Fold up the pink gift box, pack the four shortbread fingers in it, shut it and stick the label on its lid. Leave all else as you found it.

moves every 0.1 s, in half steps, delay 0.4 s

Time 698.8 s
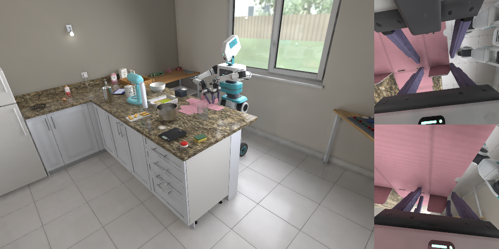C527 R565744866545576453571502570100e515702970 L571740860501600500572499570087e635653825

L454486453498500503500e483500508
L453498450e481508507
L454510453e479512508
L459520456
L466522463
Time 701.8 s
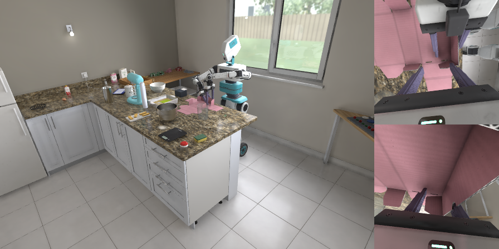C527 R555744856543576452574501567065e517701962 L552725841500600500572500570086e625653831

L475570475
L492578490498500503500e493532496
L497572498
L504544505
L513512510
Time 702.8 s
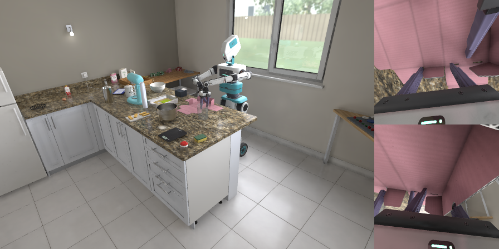C527 R555744855543576451574501567065e516701962 L536742827490599491574513566088e617663835

L550476545515502483500e509480496
L552490546512500484500
L550504545
L548516541
L542522535
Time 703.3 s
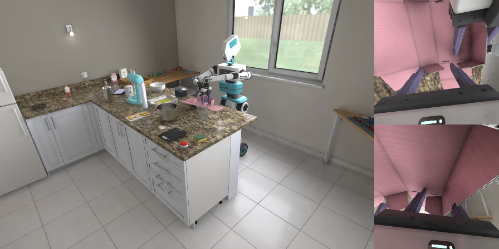C527 R555744856543576451574501567065e517701962 L542730833498600499574502567088e619657834

L527524521502500497500
L510524506499500502500
hold
hold
hold
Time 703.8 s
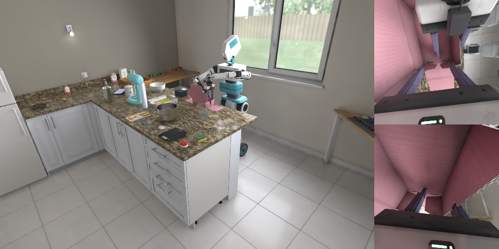C527 R555744856543576451574501567065e517701962 L553728842501600501574499567086e627654830

R496510507 L503522502501500498479
R490496517 L502522501
R471464536
R454426549
R451412554 L501516498
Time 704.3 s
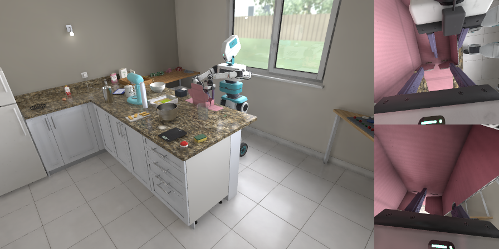C527 R555744856543576451574501567066e516701962 L553728842499600500574501567086e627654829

R448418558502494501500
R437442569502474513500
R425470585500450526500
R416490596502434534500
R408500601502424539500
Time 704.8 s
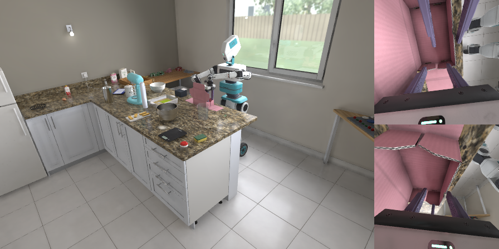C527 R545729867544577453574500567065e512693973 L553729842499600500574500567066e627654829

R404504603503420542500e494462517
R400508603502420543500
R390520592502420543500
R378534580504420543500
R373540575504420543500
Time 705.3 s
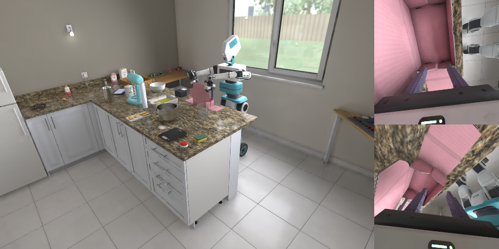C527 R524722891540588475527514595065e509683979 L553729842499600500574500567066e627654829

R376544569503424542500
R406558550502446532500
R446568528503468518500
R475548510501486510500
hold
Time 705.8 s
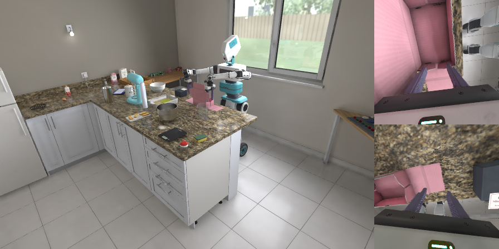C527 R493729915512599496451509587065e509680987 L553729842499600500574500567066e627654829

R498504499
hold
hold
hold
R499502497
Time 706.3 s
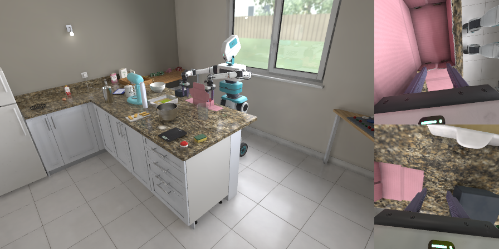C527 R483739921501600498433502574065e509683991 L553729842499600500574500567066e627654829

R499502495
hold
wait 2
R498518499 L506518494
R499534497 L509522489
R500536496 L509522489
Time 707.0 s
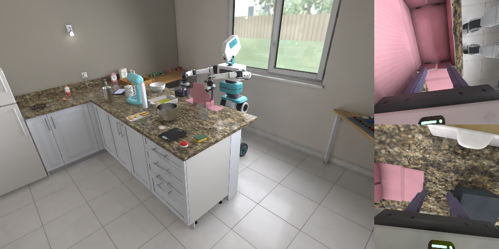C527 R483739920501600498433502574065e509683990 L553729842499600500574500567066e627654829

R501526494
R500514496
R501506498
hold
hold
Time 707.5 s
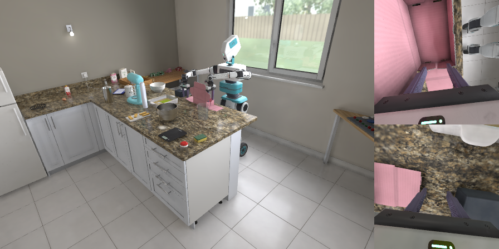C527 R483746919501600498433502574065e510685990 L554729842499600501574500567066e628654828

R503500490
R508498486
R511492486
R510480487
R513462482 L502522497
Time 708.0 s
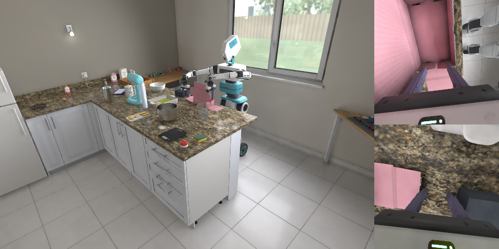C527 R484746919501600498433502574065e510685990 L554729842499600501574500567066e628654828

R518446474 L498522499
R528438466 L496522502
R534438460 L497522501
R540442454
R544448447e499464455 L500522500
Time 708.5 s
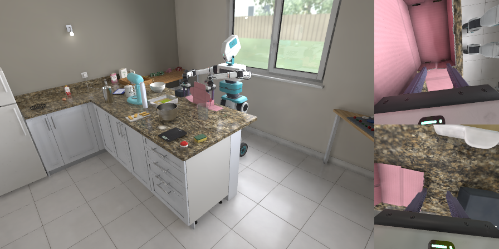C527 R486738916500600498433501575065e509683987 L554729842499600500574500567065e628654829

R551454440e500458451
R557460434e506456448
R562468430e510458438
R564472426e516468432 Le497504501
R559484430
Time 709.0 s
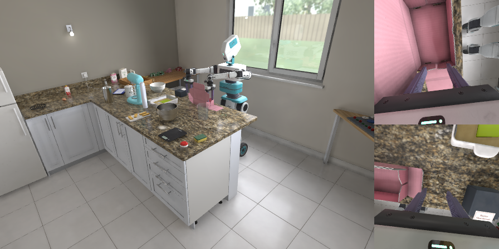C527 R498722903500600498433501574065e509674976 L553729842500600500574500567065e627654829

R551496440
R539516451
R531532460 L500522500
R523550470
R518560474
